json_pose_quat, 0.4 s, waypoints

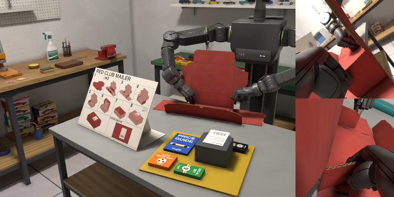R 423 -234 26, -35 4 -94, 17 99 -2, 0, tips -1 47 98, 19 39 103, 7 50 106, -9 36 47, -18 36 42. L 415 11 62, 6 -39 -92, -22 89 -40, 0, tips 18 -37 68, 15 -40 104, 5 -36 63, -8 -34 55, -19 -32 50. Base. Camera 1831 447 645, -77 -53 -36, -56 83 -4
{"right": {"position": [0.423, -0.234, 0.026], "rotation": [0.179, -0.086, -0.980, -0.004], "gripper": 0.000, "thumb": [-0.001, 0.047, 0.098], "index": [0.019, 0.039, 0.103], "middle": [0.007, 0.050, 0.106], "ring": [-0.009, 0.036, 0.047], "little": [-0.018, 0.036, 0.042]}, "left": {"position": [0.415, 0.011, 0.062], "rotation": [0.006, -0.114, 0.973, -0.203], "gripper": 0.000, "thumb": [0.018, -0.037, 0.068], "index": [0.015, -0.040, 0.104], "middle": [0.005, -0.036, 0.063], "ring": [-0.008, -0.034, 0.055], "little": [-0.019, -0.032, 0.050]}, "base": [0.000, 0.000, 0.000]}

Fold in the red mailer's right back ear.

{"right": {"position": [0.421, -0.234, 0.015], "rotation": [0.180, -0.086, -0.980, -0.005], "thumb": [0.019, 0.075, 0.078], "index": [0.015, 0.026, 0.095], "middle": [0.003, 0.026, 0.091], "little": [-0.018, 0.035, 0.043]}, "left": {"position": [0.414, 0.012, 0.064], "rotation": [0.006, -0.115, 0.972, -0.203], "thumb": [0.019, -0.037, 0.067], "index": [0.015, -0.041, 0.104], "little": [-0.019, -0.033, 0.050]}}
